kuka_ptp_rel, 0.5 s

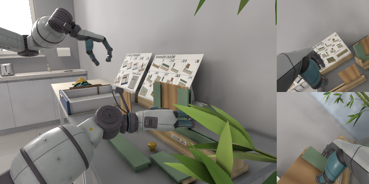R joints 16 13 -10 108 -37 -38 133, 754 -244 127, 91 38 -15, 38 -92 -1, 71, tips 22 12 153, 30 104 155, 5 104 155. L joints 81 58 -66 134 36 -85 70, 625 178 315, 27 1 -96, -96 0 -27, 40, tips 21 -28 153, 30 -88 155, 6 -88 154. Torso joints 540. Base. Camera 347 -731 342, 45 87 -21, 88 -47 -4

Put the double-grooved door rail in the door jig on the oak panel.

R: PTP_REL {A1 -3.30, A2 1.26, A3 1.01, A4 3.69, A5 0.51, A6 -1.00, A7 -1.31}
R: GRIP(69.1)
R: SET_thumb({thumb_x -0.2, thumb_y 1.5, thumb_z 0.0})
R: SET_index({index_x -0.9, index_y -0.6, index_z 0.0})
R: SET_middle({middle_x 0.9, middle_y -0.9, middle_z -0.9})
L: PTP_REL {A1 -0.62, A2 -4.86, A3 -1.27, A4 -4.61, A5 0.74, A6 -1.18, A7 -0.64}
L: GRIP(26.9)
L: SET_thumb({thumb_x -0.1, thumb_y -7.2, thumb_z 0.0})
L: SET_index({index_x 0.0, index_y 6.1, index_z 0.0})
L: SET_middle({middle_x 0.0, middle_y 5.1, middle_z 0.0})
